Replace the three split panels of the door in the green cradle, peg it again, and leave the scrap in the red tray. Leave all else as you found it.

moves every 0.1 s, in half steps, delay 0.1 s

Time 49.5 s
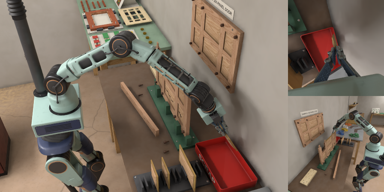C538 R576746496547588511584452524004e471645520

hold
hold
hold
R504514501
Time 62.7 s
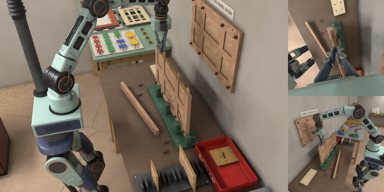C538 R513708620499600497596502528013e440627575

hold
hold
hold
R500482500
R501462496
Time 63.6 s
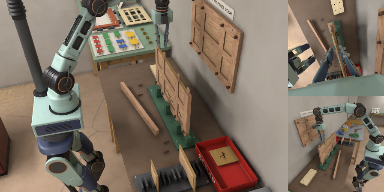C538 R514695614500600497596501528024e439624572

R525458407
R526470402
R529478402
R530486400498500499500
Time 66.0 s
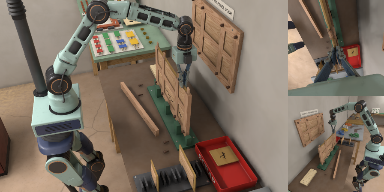C538 R534708540501600497596500528005e448619545

hold
hold
hold
R500480500
R500458500
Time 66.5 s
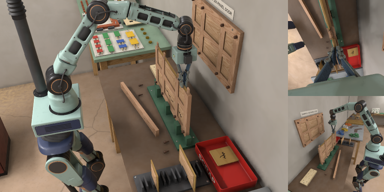C538 R534708540501600497596500528004e448619545

R500428500
R499410502
R499396502e494496501
R497398500
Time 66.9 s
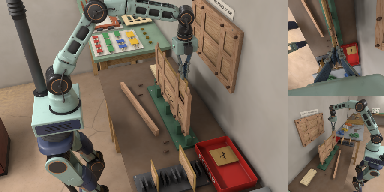C538 R534694540501600497596500528004e446618544

R491414498
R482438488
R465466466
R454494446
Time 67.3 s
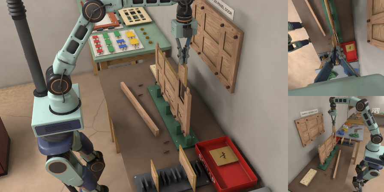C538 R532675539501600497596500528004e444616543

R459522424
R474544412
R493560411
R506566417
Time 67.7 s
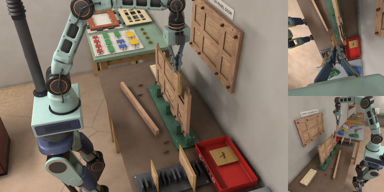C538 R523679524501600498596499528004e436611537

R518572419
R526574421
R530574426
R534576430
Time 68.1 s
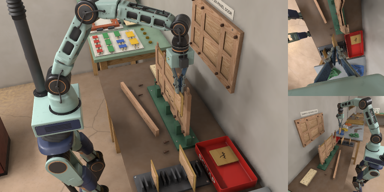C538 R526694506500600498596500528004e442614532

R536576434e555542480
R538578435
R538580438
R537582440
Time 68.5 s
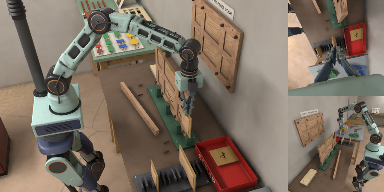C538 R534711491500600498596500528004e455624527

R537586445
R536588450
R530592457
R525588466
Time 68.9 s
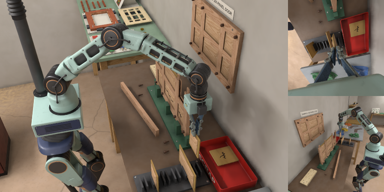C538 R542730479500600498596501528004e466637519

R515572481
R508548491
R501524498
hold
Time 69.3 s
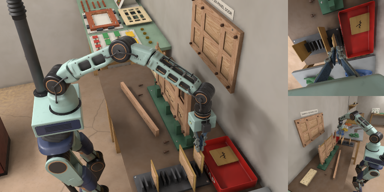C538 R545746474501600497596500528004e471647514

hold
hold
R499510502500502500500
R497524503
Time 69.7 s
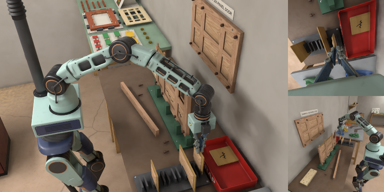C538 R545747474501600497596500528004e472647514

R497538503e510514510
R500544503497500500500e514520509
R502542501e510520503
R500530500500500500518e507514498
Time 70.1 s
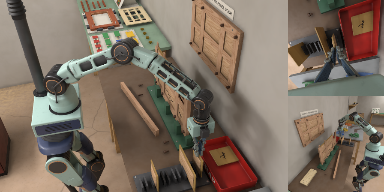C538 R545754474501600497596500527004e473650515

R498514499
hold
hold
hold
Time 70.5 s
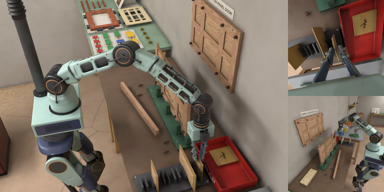C538 R545758474501600497596500527024e474652515

hold
R500482500
R500460503500500500514
R500434513
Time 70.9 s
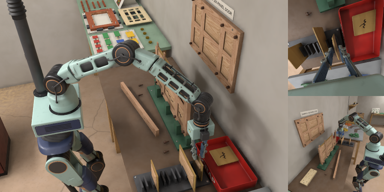C538 R545755474501600497596500527024e474651515

R498416524
R498408537
R496406549
R496410556
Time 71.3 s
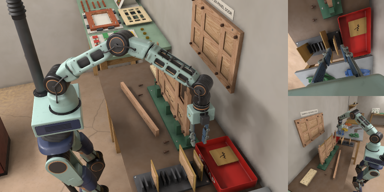C538 R545737480501600497596500527038e469642518

R495412560e474462538
R494416565
R494418570
R492422573
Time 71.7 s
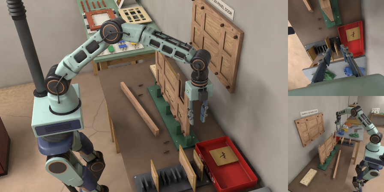C538 R544718494501600496596500527038e463633526

R490428575
R488436581
R484442588
R479456594
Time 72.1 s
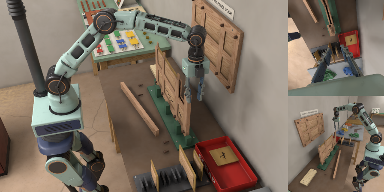C538 R541703511501600496596500527038e457626533

R477472595
R475502591e474484541
R478534577e482492537
R485566560e496500527
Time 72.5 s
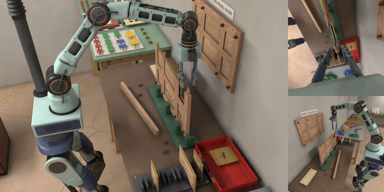C538 R537700531501600496596500527038e450620542

R489590538e508508519
R495602519e517516514
R497602510e524520512
R499588504
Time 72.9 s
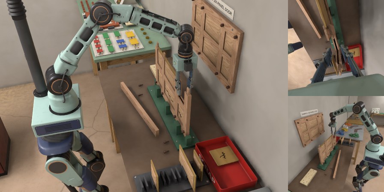C538 R535719538501600497596500527038e450622547

R502574501
R501552498
R498538499
R500520500
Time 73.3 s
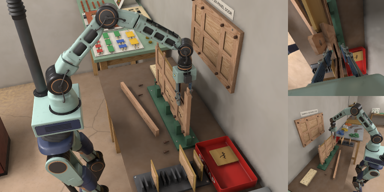C538 R535734539501600497596500527038e455626548

hold
hold
R498498499500502500462
hold
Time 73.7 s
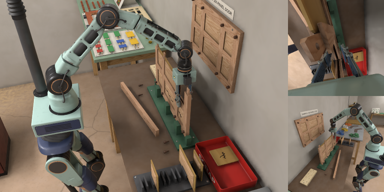C538 R535735539501600497596500527038e456627548

R500500500
hold
hold
hold
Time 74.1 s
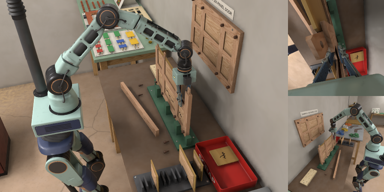C538 R535735539501600497597500526018e456627548

hold
hold
R500482500
R500462500
R500434500
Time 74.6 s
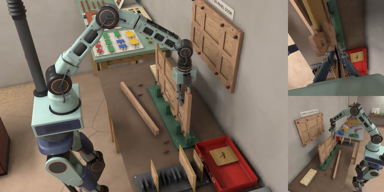C538 R535733539501600497596500526017e455626548

R500412500
R502400501
R500394500
R499394502e481484498
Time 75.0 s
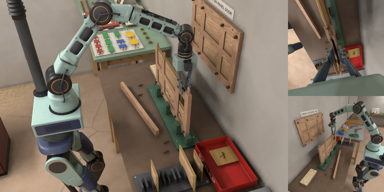C538 R535714539501600497596500526017e450621546

R496398499
R485414490
R469434477
R450466464
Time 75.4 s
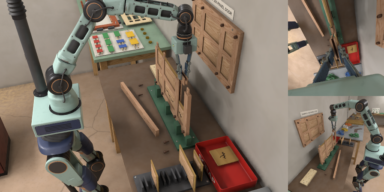C538 R532693537501600497597500526017e445617545

R433496453
R427530450
R433556455
R444576467
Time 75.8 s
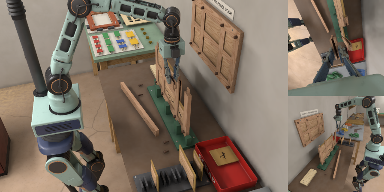C538 R518695528501600497597499526017e433610540

R453588472
R459594474
R465594479
R470598483e521510507
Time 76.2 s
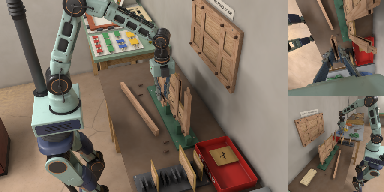C538 R508715522501600497596500526017e429608538

R471600484
R473602486
R477600487
R479600488
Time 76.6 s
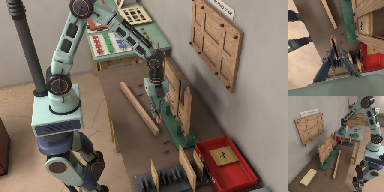C538 R502737519500600497596500526017e435611539

R480600489
R480602489
R483600489
R486600491e563550492
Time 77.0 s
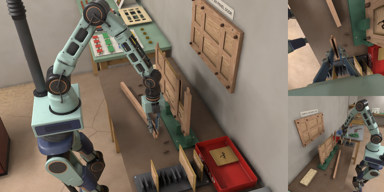C538 R498759516500600497596501526017e447618537

R489592494e559550491
R493570496e544540487
R497546497e527528489
R498524499e514516493
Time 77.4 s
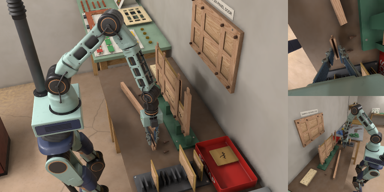C538 R496777515500600497596500526017e459628535

Re503502497
R499498502
hold
R500500500
R498506499500498500500
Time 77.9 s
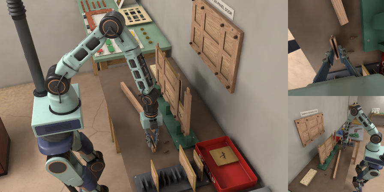C538 R496779515501600497596500526017e461630534

R498512499
R498514499
R498512499500500500520
hold
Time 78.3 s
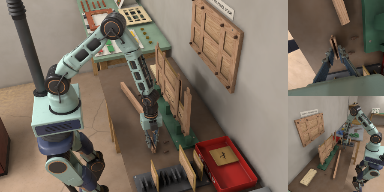C538 R496781515501600497596500527017e462631533

R500502500
hold
hold
hold
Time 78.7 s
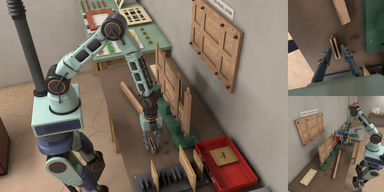C538 R496782515501600497596500527038e463632533

R500480500
R502458501500500500486
R505430507
R508408512500500500500
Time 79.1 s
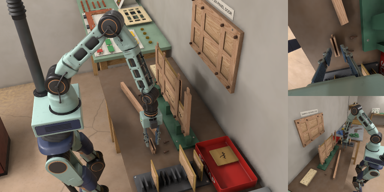C538 R496776515501600497596500527033e460629534

R518394520
R525396526
R531400531
R538402536
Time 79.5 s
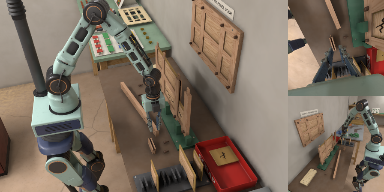C538 R500753520501600497596499527024e446617538

R544404538e467482522
R551408542
R561420545
R573432547
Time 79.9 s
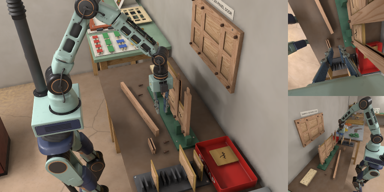C538 R510733528501600497596500527024e438613543

R586452547
R591480541
R582516529502500501500
R567544516
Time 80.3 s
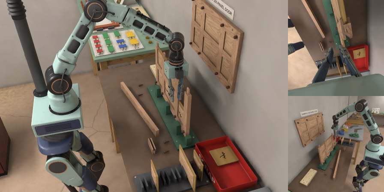C538 R528725537500600497596501527024e445618546

R539556503
R516558500
R501550498e514516509
R498540499
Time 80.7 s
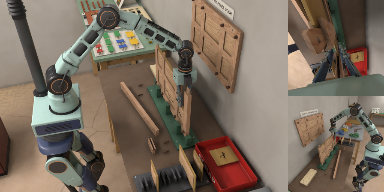C538 R535736538500600497596501527024e456627547

R499520502
R500506500
hold
R500500500500500500476
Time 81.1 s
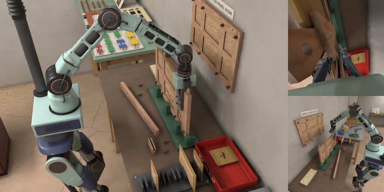C538 R535740538500600497596501527024e458629548

hold
hold
hold
hold
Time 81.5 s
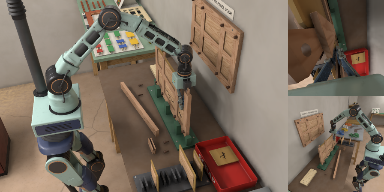C538 R535740538500600497596501527005e458629548

hold
hold
hold
R500480500
R500456500
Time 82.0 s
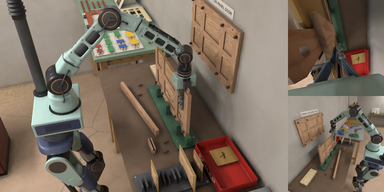C538 R535740538500600497596501527004e458629548

R500426500
R500406500
R500392500
R500388500
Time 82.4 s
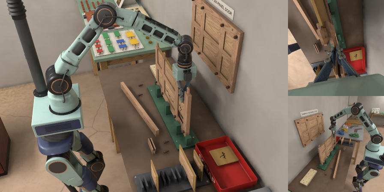C538 R535726538501600497596500527004e453624547

R500388500
R500390500e483486499
R502390501
R500392503
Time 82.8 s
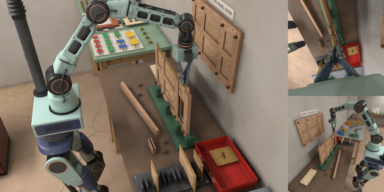C538 R534701538501600497596500527004e447619545

R500398500
R506408502
R523432506
R543468507500500500500
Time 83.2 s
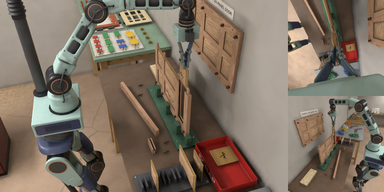C538 R535678538501600497596500527004e447619544

R567506498501500496500
R581538486503500490500
R579562470504500485500
R571574455504500483500
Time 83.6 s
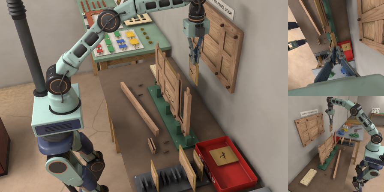C538 R547677537503600498596497527004e460629541

R562580447507500479500
R554584444507500479500
R546584437505500478500e494492482
R542586436506500477500e495494481
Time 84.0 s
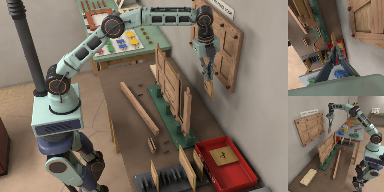C538 R561694527516599502595484527004e463632536

R536586434506500477500
R535586433505500478500
R532588436505500478500
R528592438504500480500
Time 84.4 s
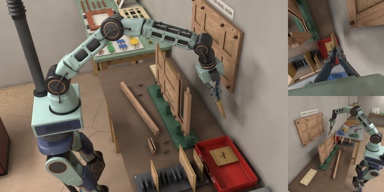C538 R569712513532595506591468526004e463632530

R524594439502500481500
R523596444504502483500
R518600450503502487500
R512598460501500493500
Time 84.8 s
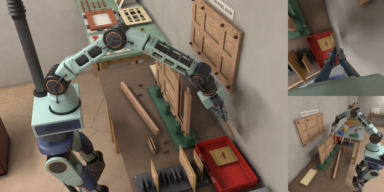C538 R575731500544589509586455525004e467638520

R506580477501500496500
R502554491e515528491
R500526497e509514502
R500510500
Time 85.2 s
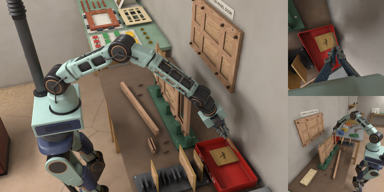C538 R577748494547587510584452524004e471646514

hold
hold
R502510501
R506522502
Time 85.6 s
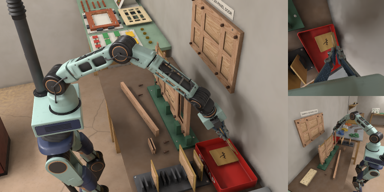C538 R577750494547587510584452524004e471647514

R510540500
R513546500502500501500
R510540500
R504526501501500498512
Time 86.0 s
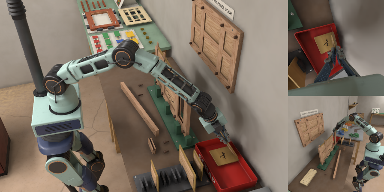C538 R579757494547588510584452524004e474653513

R502512501
hold
hold
R500502500500500500510
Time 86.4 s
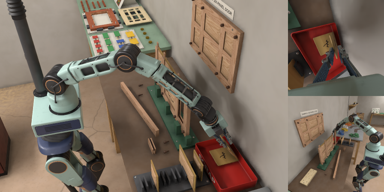C538 R580761494547587511584451524018e475655512

R496514499
R491528498499500502513
R485538496
R481542495500500500519
